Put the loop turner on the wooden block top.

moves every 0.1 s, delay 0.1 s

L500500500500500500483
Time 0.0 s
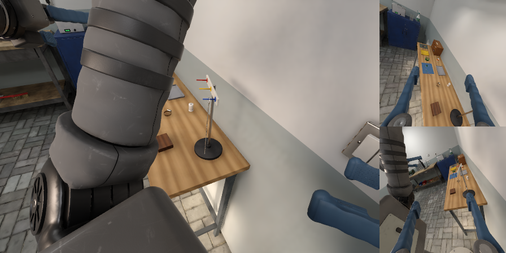C540 R545547281440528575580528553124e600611221 L428524372512533594596470498124e499475316

L502501500500501500500
L504503500499503500466
L510507500498507501500
L517511500496512502460
L523515500495517503473
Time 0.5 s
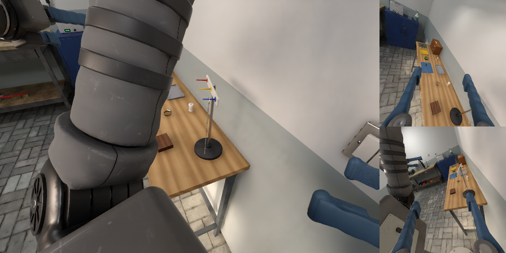C540 R545547281440528575580528553124e600611221 L430524372515534593595471496100e499474315

L528518499494520503475
L531520499494522504500
L532520499494523504482
L533520499495523505500
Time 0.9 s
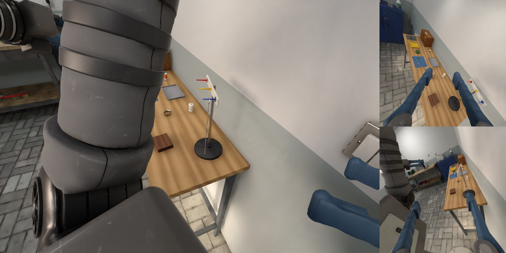C540 R545547281440528575580528553124e600611221 L438530372532540586594473478057e494470310

L532520499495523505500
L533521498496523506500
L533522498496523506500
L533522498497524506500
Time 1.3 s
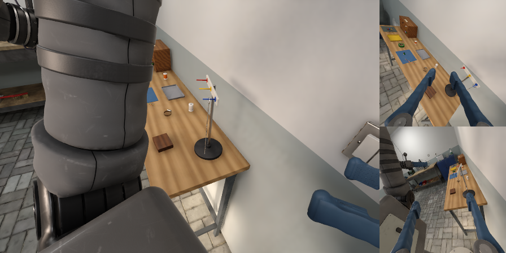C540 R546547281440528575580528553124e600611221 L449537372550547573587477456040e488467307

L533522498498524505500
L533522498499524505500
L533522498499523505500
L533522498500523505500
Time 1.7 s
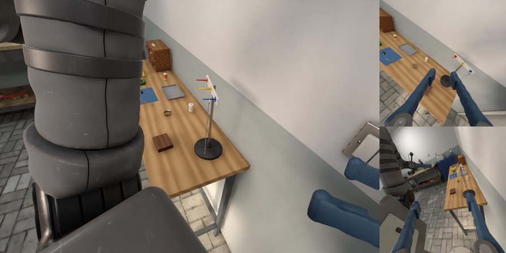C540 R545547281440528575580528553124e600611221 L460544371564553556573480434040e484466307

L533522497500523505500
L533523497501523505500
L534523497501523505500e499505514
L535523497502524504500e500506516
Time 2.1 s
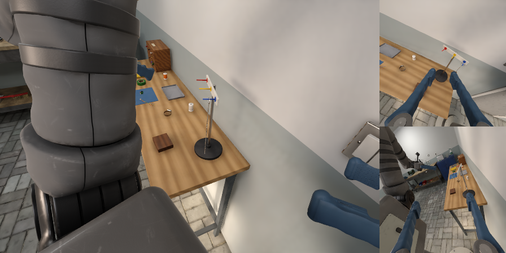C540 R545547281440528575580528553124e600611221 L471552370573557537554484417040e481467310

L534523497503524504500e500507516
L534524497503524503500e494505514
L535524497504523502500e487503510
L535524496504523501500e480502509
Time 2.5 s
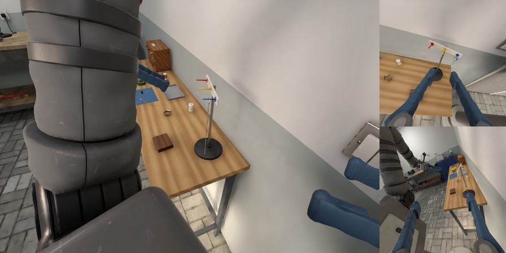C540 R545547281440528575580528553124e600611221 L482559369578560518530489405040e481469315

L535524496504523501500e477502510
L535524495505523501500e476504513
L535524495505523500500e476506516
L534524494505522499500e477508518
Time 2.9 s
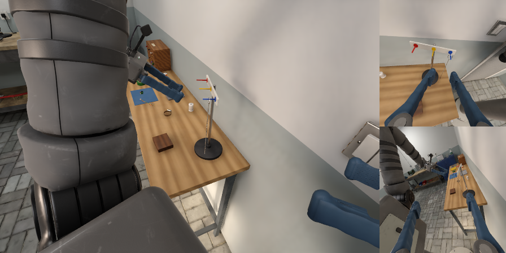C540 R546547281440528575580528553124e600611221 L494568368580560499504493400040e474470319

L532523494505521499500e479510520
L526518495504517499500e483510517
L518513496503512499500e488507513
L511508497502507499500e493505508
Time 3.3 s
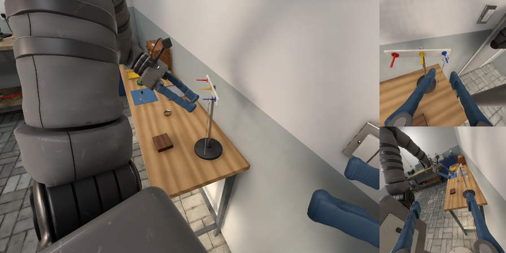C540 R546547281440528575580528553124e600611221 L505575366578560483480498402040e467473325

hold
hold
hold
hold
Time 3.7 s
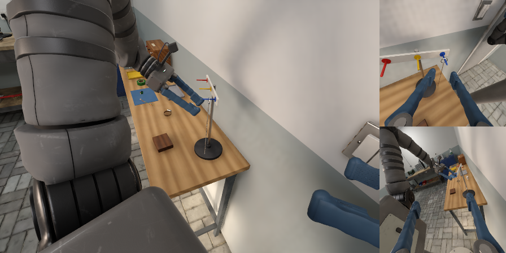C540 R545547281440528575580528553124e600611221 L507577366578559479473500404040e465474327

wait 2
L505503499
L509506498500500500480
L516511497
L519514496e507505508
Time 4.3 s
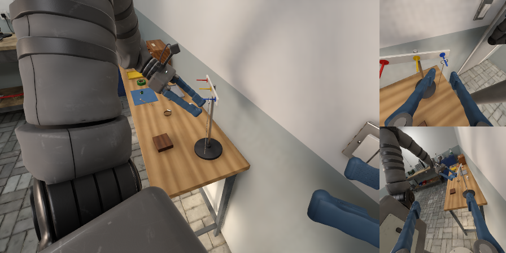C540 R546547281440528575580528553124e600611221 L509578365578559479474500404040e466474327

L519514496e506505508
L515512497e504504506
L509507498500500500500
hold
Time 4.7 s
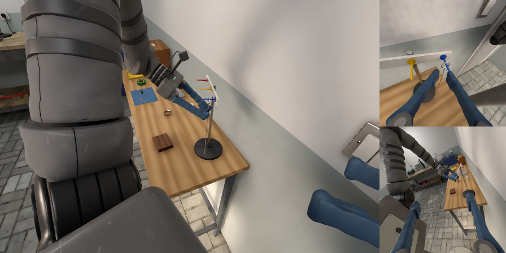C540 R545547281440528575580528553124e600611221 L515583364578559479473500404020e468476330

hold
L500500499500500500480
hold
L500500500
hold
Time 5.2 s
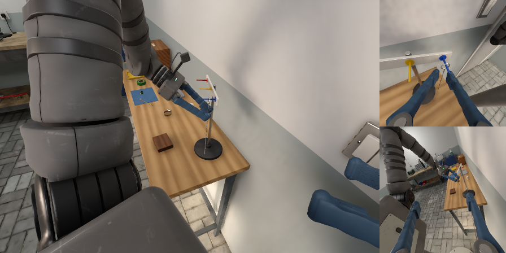C540 R546547281440528575580528553124e600611221 L516583364578559479473500404018e468476330

hold
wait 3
L499497500
L496495499
L491494499
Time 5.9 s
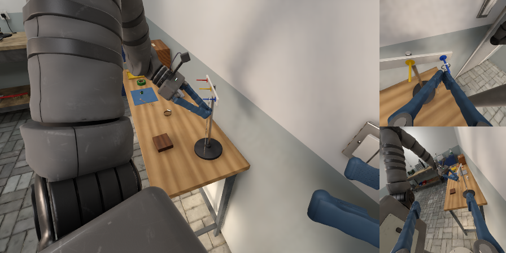C540 R546547281440528575580528553124e600611221 L515583364578559478473500404000e468476330

L486495498
L480496498
L476496498501501502500
L475496499505504506500
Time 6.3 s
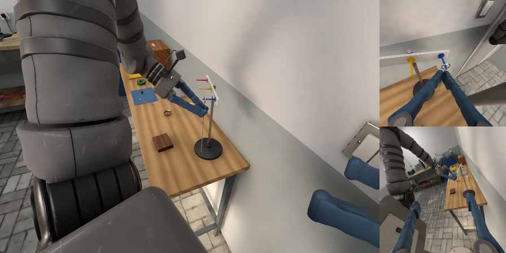C540 R546547281440528575580528553124e600611221 L511581363578559479473500404000e465475328

L476496501509506512500
L477497502512508516500
L478498503514509517500e522486473
L478499504514510518500e522487474
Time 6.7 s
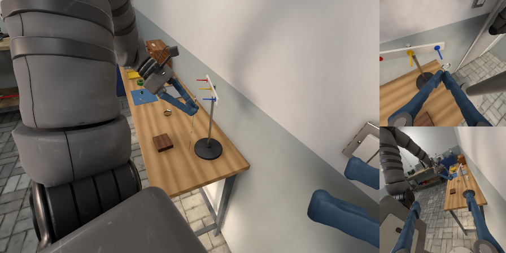C540 R546547281440528575580528553124e600611221 L503580363570569480468505405000e467472323

L478501505515510518500e522489475
L479503507515510519500e525491476
L480505507515510519500e525493477
L480507508515510519500e525495479
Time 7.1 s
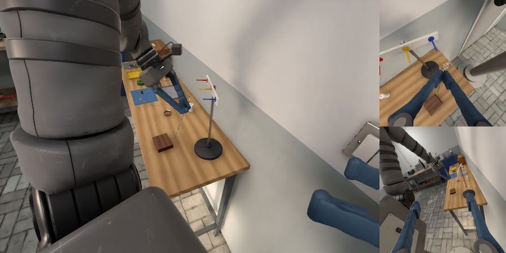C540 R545547281440528575580528553124e600611221 L496580365553584486456513411000e474468315

L481509508515510518500e525496481
L481512508515509518500e525498483
L482515508515509519500e526499485
L482517509515509519500
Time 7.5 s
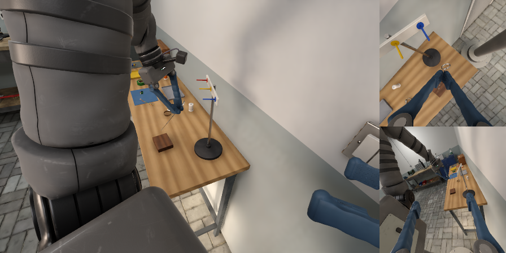C540 R545547281440528575580528553124e600610221 L490583367533594496443517419000e482466309

L483519509515510519500
L484522509515510518500
L485526508515510518500e517504498
L485530507515509519500e509504504
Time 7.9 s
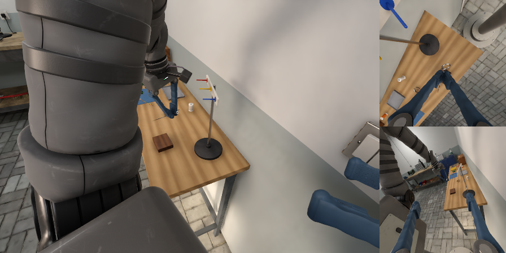C540 R546547281440528575580528553124e600610221 L484589370513599510431516429000e490467305

L486533507515509519500e507505511
L488536507516509518500e510510519
L490539507516510518500
L491543505516510518500e532526534
